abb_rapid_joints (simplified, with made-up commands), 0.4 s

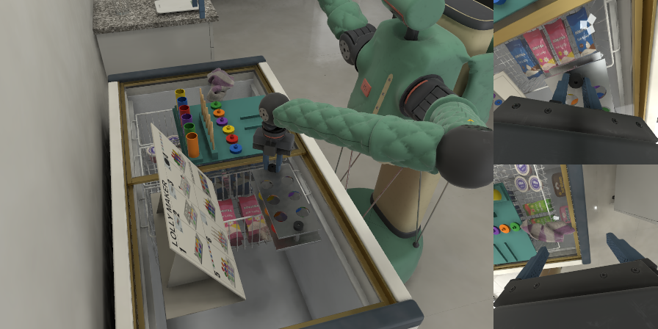R joints -11 117 24 104 119 -94 23, 632 -554 273, 0 0 -100, 0 -100 0, 110. L joints 129 47 -123 127 -71 73 122, 599 179 66, -1 0 -100, -80 60 0, 26. Torso joints 475. Base. Camera 967 1027 906, -24 -70 -67, -95 32 0
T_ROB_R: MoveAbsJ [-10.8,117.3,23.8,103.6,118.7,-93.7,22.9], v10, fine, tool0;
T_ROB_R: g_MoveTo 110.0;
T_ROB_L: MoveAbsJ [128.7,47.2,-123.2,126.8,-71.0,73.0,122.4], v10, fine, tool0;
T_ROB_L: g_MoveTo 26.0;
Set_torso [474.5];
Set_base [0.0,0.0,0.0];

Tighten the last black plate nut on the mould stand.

T_ROB_R: MoveAbsJ [-10.7,117.3,23.8,103.6,118.7,-93.8,22.9], v10, fine, tool0;
T_ROB_L: MoveAbsJ [124.8,48.9,-118.4,127.0,-72.9,76.2,74.9], v50, fine, tool0;
T_ROB_L: g_MoveTo 0.0;
Set_torso [473.7];
